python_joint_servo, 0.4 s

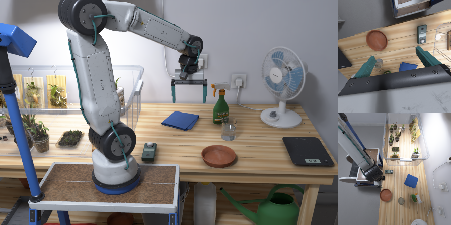R joints 49 -11 130 0 61 -48, 469 -295 298, 0 0 -100, 0 100 0, 110. Camera -743 -309 873, 88 7 -46, 7 -100 -2
arm.servo_j([0.847, -0.198, 2.266, -0.001, 1.073, -0.846])
arm.gripper.move(0.110)

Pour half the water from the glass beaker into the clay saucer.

arm.servo_j([0.852, -0.155, 2.240, 0.004, 1.075, -0.791])
